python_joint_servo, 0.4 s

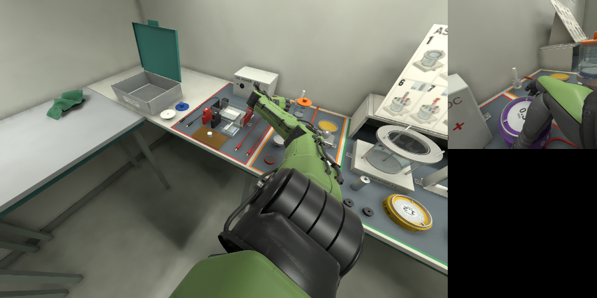R joints 11 64 65 -86 140, 360 -795 38, 30 -64 -71, -83 -54 15, 96, tips 8 -19 119, 21 116 118, 4 103 123, -14 99 121. Torso joints 625. Base. Camera 101 -61 517, 43 -50 -76, -76 -65 0
arm.servo_j([0.195, 1.112, 1.141, -1.495, 2.445])
arm.gripper.move(0.096)
arm.move_thumb(0.008, -0.019, 0.119)
arm.move_index(0.021, 0.116, 0.118)
arm.move_middle(0.004, 0.103, 0.123)
arm.move_ring(-0.014, 0.099, 0.121)
torso.move(0.625)
base.move(0.000, 0.000, 0.000)

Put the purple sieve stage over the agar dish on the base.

arm.servo_j([0.295, 1.146, 1.333, -1.735, 2.350])
arm.move_thumb(0.005, -0.010, 0.122)
arm.move_middle(0.004, 0.097, 0.124)
arm.move_ring(-0.013, 0.087, 0.121)
